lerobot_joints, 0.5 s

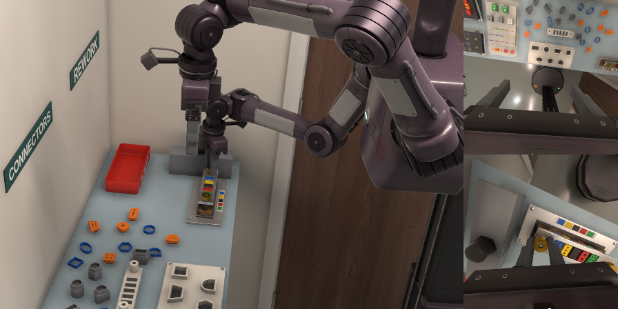R joints 17 11 37 72 -52 -92 -11, 472 -454 73, 0 0 -100, -42 91 0, 24. L joints 147 19 -133 89 -75 53 145, 508 153 522, 0 0 -100, 0 -100 0, 110. Torso joints 928. Base. Camera 470 1276 1138, -3 -86 -51, -100 -1 7
{"right_j1.pos": 16.8, "right_j2.pos": 10.7, "right_j3.pos": 37.0, "right_j4.pos": 71.9, "right_j5.pos": -51.7, "right_j6.pos": -92.2, "right_j7.pos": -11.5, "right_grip.pos": 22, "left_j1.pos": 147.4, "left_j2.pos": 18.9, "left_j3.pos": -133.4, "left_j4.pos": 88.5, "left_j5.pos": -75.1, "left_j6.pos": 53.1, "left_j7.pos": 145.4, "left_grip.pos": 100, "t1.pos": 928.4, "forward.pos": 0.0, "left.pos": 0.0, "turn_left.pos": 0.0}

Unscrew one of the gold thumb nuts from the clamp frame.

{"right_j1.pos": 19.7, "right_j2.pos": 14.8, "right_j3.pos": 36.3, "right_j4.pos": 65.8, "right_j5.pos": -70.6, "right_j6.pos": -90.3, "right_j7.pos": -55.4, "right_grip.pos": 0, "left_j1.pos": 147.4, "left_j2.pos": 19.1, "left_j3.pos": -133.4, "left_j4.pos": 88.7, "left_j5.pos": -75.0, "left_j6.pos": 53.0, "left_j7.pos": 145.4, "left_grip.pos": 100, "t1.pos": 929.0, "forward.pos": -0.2, "left.pos": 0.1, "turn_left.pos": 0.0}
